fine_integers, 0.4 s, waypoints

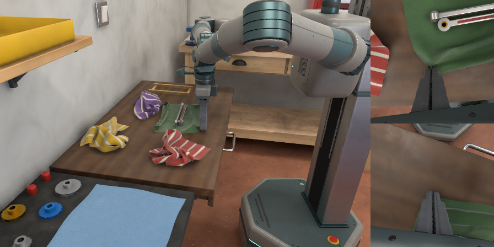R 498 -22 831, -1 0 -100, 4 100 0, 2. L 520 193 833, -1 0 -100, -15 -99 0, 2. Base. Camera 594 1178 1333, -1 -89 -45, -100 1 1
49823,-2151,83149,-625,-31311,-69,165,52022,19269,83286,31314,-2331,-193,196,0,0,0

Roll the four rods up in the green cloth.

51666,-2521,86079,-608,-30737,-180,0,54097,18827,86516,31349,-2345,-1083,0,-1,0,0
